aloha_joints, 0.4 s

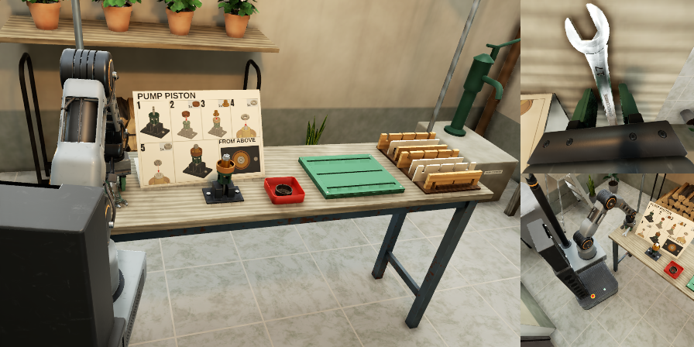R joints -7 39 104 0 36 -18, 513 56 13, 0 0 -100, -42 91 0, 36. Torso joints 467. Base. Camera -585 -261 778, 85 -10 -52, -4 -99 12
[-0.125, 0.689, 1.816, -0.005, 0.635, -0.307, 0.39, 0.467, 0.000, 0.000, 0.000]

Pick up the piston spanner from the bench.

[-0.125, 0.688, 1.816, -0.005, 0.635, -0.306, 0.00, 0.467, 0.000, 0.000, 0.000]
